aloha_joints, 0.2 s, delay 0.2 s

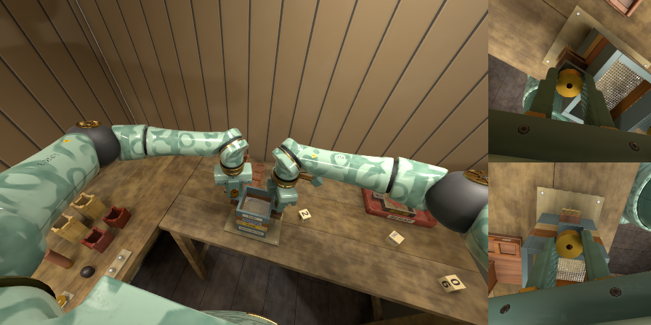R joints 79 8 -100 78 -127 91 115, 446 4 1021, 0 0 -100, -93 -36 0, 27. L joints 76 34 -95 95 -132 92 56, 448 155 1021, 0 -1 -100, 35 -94 1, 27. Torso joints 495. Base. Camera 104 23 1535, 68 19 -71, 28 -96 0
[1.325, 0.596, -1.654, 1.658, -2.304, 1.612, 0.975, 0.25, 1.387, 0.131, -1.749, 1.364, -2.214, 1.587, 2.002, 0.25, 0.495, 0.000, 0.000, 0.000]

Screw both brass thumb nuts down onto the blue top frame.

[1.405, 0.587, -1.765, 1.663, -2.214, 1.523, 0.308, 0.37, 1.322, 0.138, -1.657, 1.360, -2.326, 1.675, 2.659, 0.37, 0.495, 0.000, 0.000, 0.000]
